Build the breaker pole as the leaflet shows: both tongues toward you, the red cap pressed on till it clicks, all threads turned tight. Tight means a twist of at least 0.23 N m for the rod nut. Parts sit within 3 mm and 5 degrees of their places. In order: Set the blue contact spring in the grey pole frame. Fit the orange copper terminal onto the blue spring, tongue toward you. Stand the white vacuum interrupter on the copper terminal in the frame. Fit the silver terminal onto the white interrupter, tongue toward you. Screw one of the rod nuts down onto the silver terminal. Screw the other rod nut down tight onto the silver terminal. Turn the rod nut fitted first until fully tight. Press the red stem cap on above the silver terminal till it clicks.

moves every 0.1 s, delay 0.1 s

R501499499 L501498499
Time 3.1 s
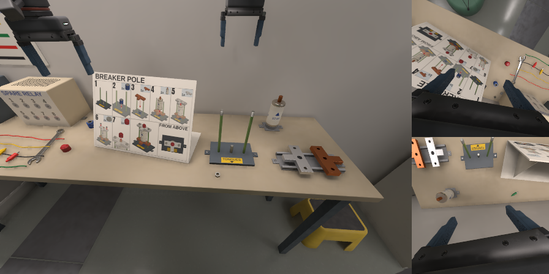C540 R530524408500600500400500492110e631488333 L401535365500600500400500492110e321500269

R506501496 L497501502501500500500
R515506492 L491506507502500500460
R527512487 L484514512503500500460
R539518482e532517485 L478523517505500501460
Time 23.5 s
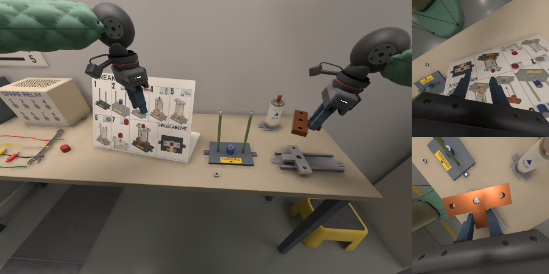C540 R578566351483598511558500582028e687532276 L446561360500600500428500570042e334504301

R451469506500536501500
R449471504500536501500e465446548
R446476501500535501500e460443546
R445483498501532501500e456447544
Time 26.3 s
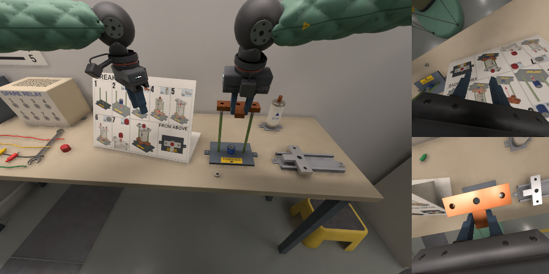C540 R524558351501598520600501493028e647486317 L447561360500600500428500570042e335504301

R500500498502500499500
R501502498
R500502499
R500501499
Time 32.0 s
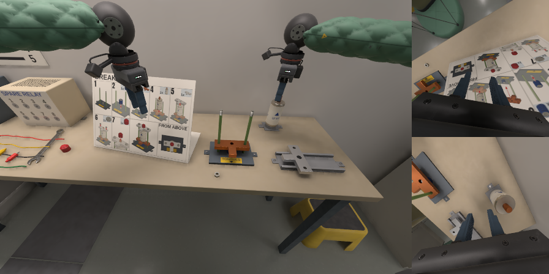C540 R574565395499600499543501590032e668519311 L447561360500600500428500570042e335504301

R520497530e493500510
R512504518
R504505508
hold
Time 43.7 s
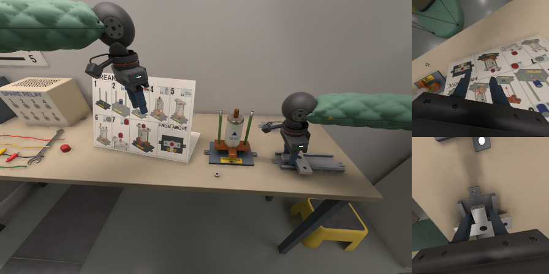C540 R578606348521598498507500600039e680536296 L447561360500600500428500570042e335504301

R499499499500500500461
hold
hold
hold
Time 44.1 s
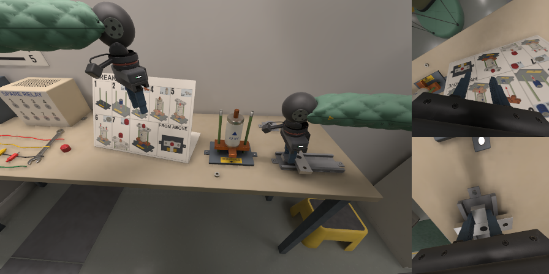C540 R578607348521598498507500600027e680537296 L447561360500600500428500570042e335504301

R500496499
R500490499
R499483499
R499480499e497491503
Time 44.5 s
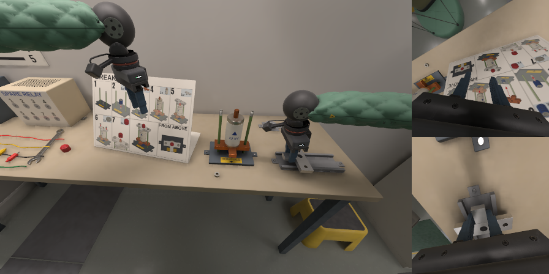C540 R578603348521598498507500600027e680536295 L447561360500600500428500570042e335504301

R499480499
R499487499
hold
hold
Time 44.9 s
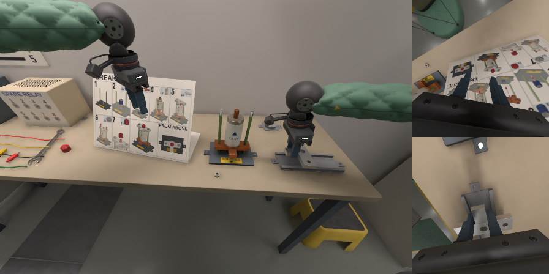C540 R578599348521598498507500600027e680534295 L447561360500600500428500570042e335504301

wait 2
R496488499501499499500
R492477500501496499500
R484465503500488500500
R477456505499479500500e486475519
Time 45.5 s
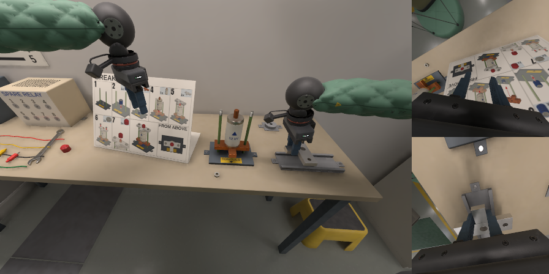C540 R576593348521598500502500600027e678530297 L447561360500600500428500570042e335504301

R470451505500470499500e481470523
R466449506500463499500e479470524
R463450505500459500500e478472523
R460451504500457500500e477473523
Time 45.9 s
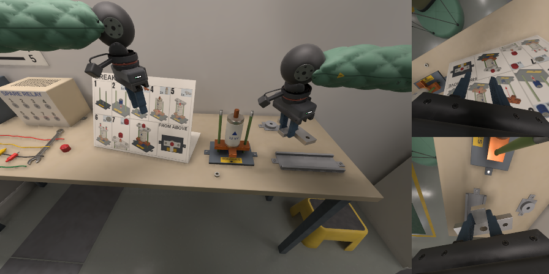C540 R563572351519598510455500589027e670517306 L447561360500600500428500570042e335504301

R458457501500457499500e475475524
R452461498500456499500e472476527
R446474495500460500500e468480531
R445489494500466500500e466485534
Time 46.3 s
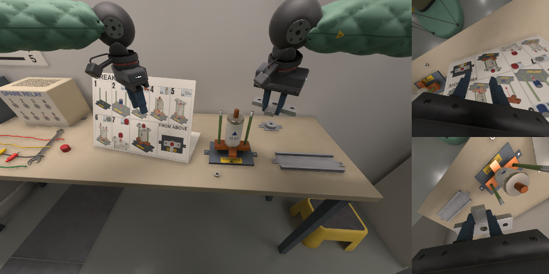C540 R543554352510598519410501543027e659506317 L447561360500600500428500570042e335504301

R454500496500474500500e469492531
R466506498500483500500e474498526
R481509499500490500500e485503517
R492508499500495501500e493505509
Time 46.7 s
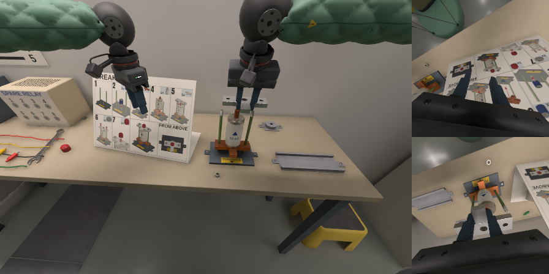C540 R526555350504598521400502510027e648503327 L447561360500600500428500570042e336504301

R498505499500498501500
R500503498
hold
hold
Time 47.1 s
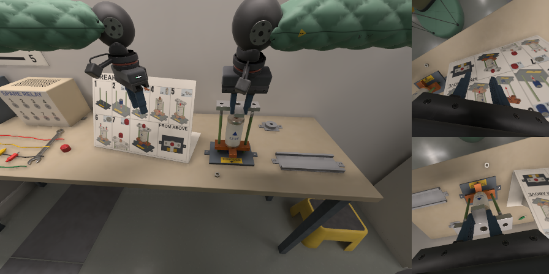C540 R524558350502598521400501507027e648504328 L447561360500600500428500570042e335504301

hold
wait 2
R501499499
R502499499
hold
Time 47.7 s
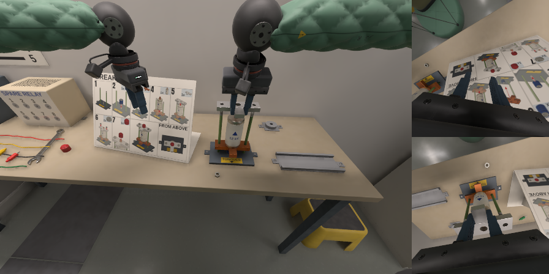C540 R525558350502598521400501507027e648504327 L447561360500600500428500570042e335504301

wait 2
R500499499
R499502499
R499504499501501501500
R500504499
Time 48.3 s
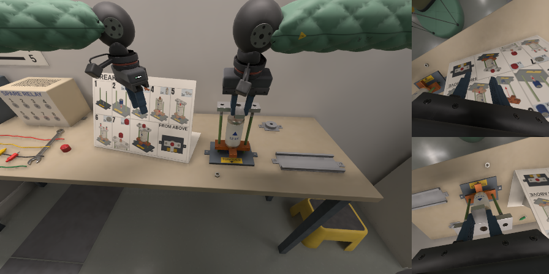C540 R524559350502598521400501507027e648505328 L447561360500600500428500570042e335504301

R501503499
R500503499
R500503499
R500504499
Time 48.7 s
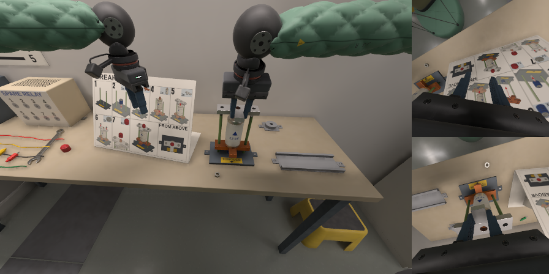C540 R524562351502598521400500508027e649506328 L447561360500600500428500570042e335504301

R500504499
R500504499
R500504499
R500503499
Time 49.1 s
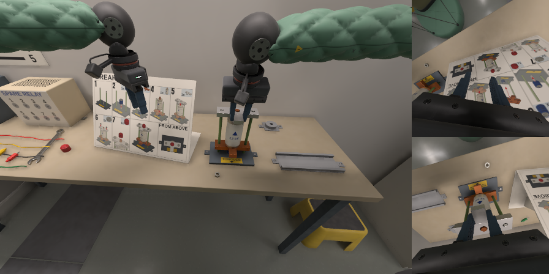C540 R525564351502598521400500508027e649508329 L447561360500600500428500570042e335504301

R500503498
R500504498
R500503499
hold
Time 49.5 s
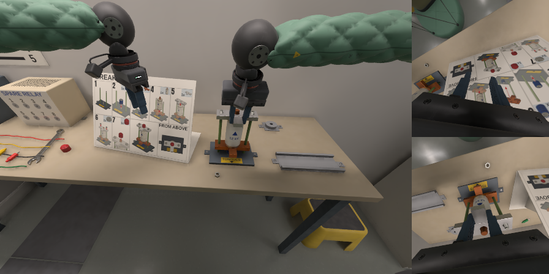C540 R524567350502598522400500508027e649509329 L447561360500600500428500570042e335504301

hold
R500498499
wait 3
R500499499500500500512
hold
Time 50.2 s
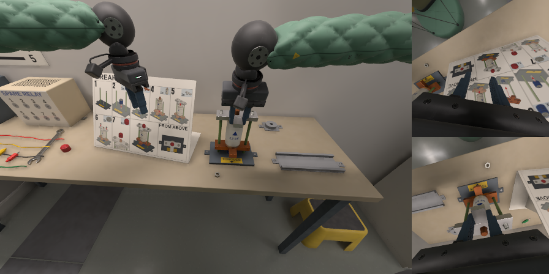C540 R524567351502598521400500508029e649509329 L447561360500600500428500570042e335504301

hold
hold
R500496497
R500490491498500500500
R499486486497500500500
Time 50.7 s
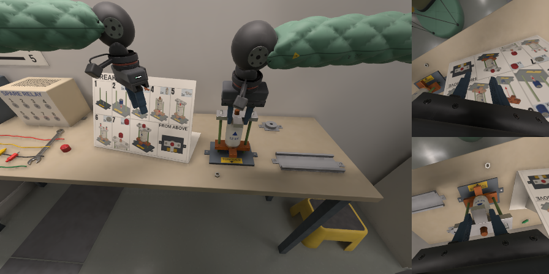C540 R524566350502598521400500508039e649508329 L447561360500600500428500570042e335504301

R495487484496501500500
R490495481495501500500
R482508476492502501500e482498515
R477523473490502501500e478504522
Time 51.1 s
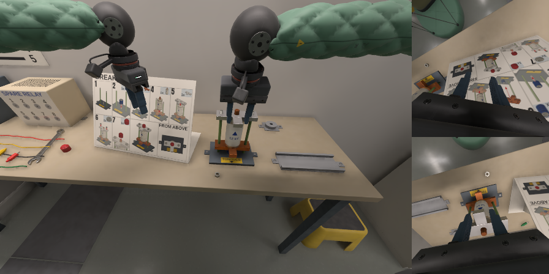C540 R521563342502599514400500509039e644506332 L447561360500600500428500570042e335504301

R478539478490502501500e477516526
R481551483491502501492e478526528
R486555489e482528525
R491555492e485530522
